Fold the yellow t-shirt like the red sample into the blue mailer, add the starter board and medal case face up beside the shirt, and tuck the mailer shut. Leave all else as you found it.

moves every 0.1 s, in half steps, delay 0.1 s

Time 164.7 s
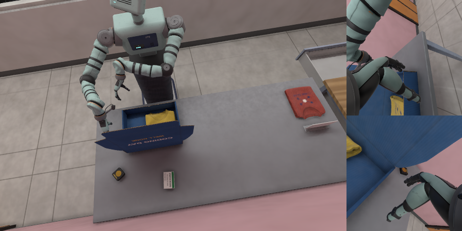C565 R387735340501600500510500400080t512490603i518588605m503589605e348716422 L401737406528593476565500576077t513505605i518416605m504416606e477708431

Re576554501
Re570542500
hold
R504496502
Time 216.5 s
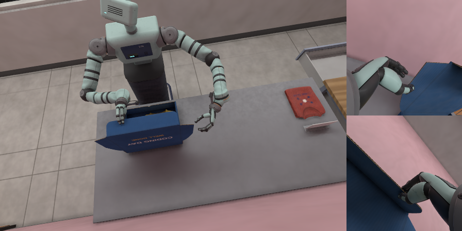C565 R426679331514511402501401489000t513537603i517547607m503548606e350717397 L520701331408526469468500595030t512482604i518440605m504439606e550700439

R496526492476500497500
R496524492478500497500
R496522492480500497500
R496520492482502497500
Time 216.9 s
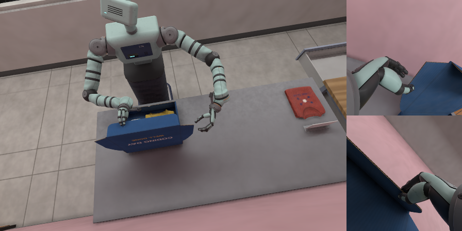C565 R427683330515493401499400507000t513536603i517547607m503548605e351721399 L520701331408526469468500595030t512482604i518440605m504439606e550700439

R496516492488502498500
hold
R496506496500500500500
R496504498
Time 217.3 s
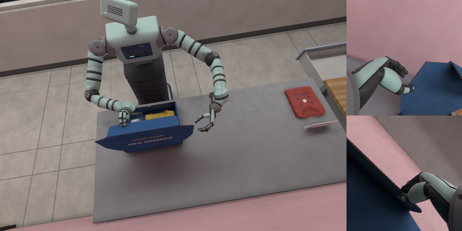C565 R427685329514483403497402517000t513536603i517547607m503548605e353723400 L520701331408526469468500595030t512482604i518440605m504439606e550700439

hold
hold
R496508494494500500500
R496514492484500497500
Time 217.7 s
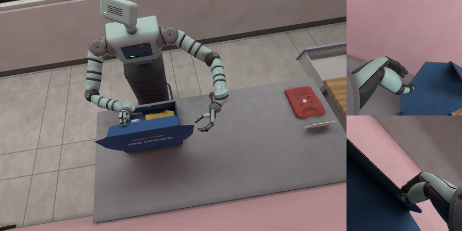C565 R427685329515482403497402518000t513536604i517547607m503548605e353723400 L520701331408526469468500595030t512482604i518440605m504439606e550700439

R496516490482502497500
R496518488484502497500
R496516488486502498500t501513494
R498514490488500498500
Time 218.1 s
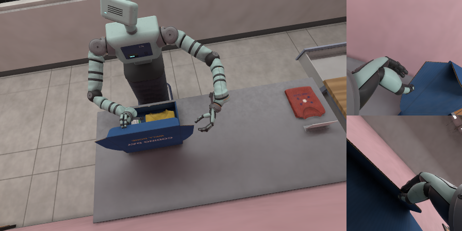C565 R427687327514468406495405532000t513536604i517547607m503548605e357724399 L520701331408526469468500595030t512482604i518440605m504439606e550700439

R496512492492500500500
R496510494496500500500
hold
hold
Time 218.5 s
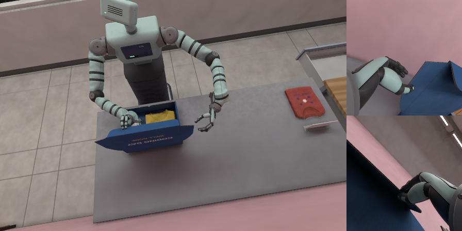C565 R427689326514462409494408538000t513535604i517547607m503548606e360724399 L519701331409526469468500595030t512482604i518440605m504439606e550700439

hold
R496502500t500507497i500493498m500497499
R496500500504502500500t500501500i500499500m500499500
R496498502508502500500t500499500i500501500m500501500
R496494504510500502500t500498500i500501499m500501499
R494492506512500502500t500497500i499501499m500501499
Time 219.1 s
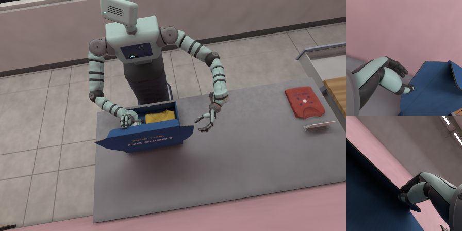C565 R427689327514464408495407535002t513535604i517550607m503550607e359725399 L519701330408526469468500595030t512482604i518440605m504439606e550700439

R494492506514500502500t500496500i499505500m500502499e484492497
R496490506514502502500t500491500i499508498m500508499
R496490504514502500500t500485501i500514497m501511499
R496490504514500500500t500483501i501518493m501516498
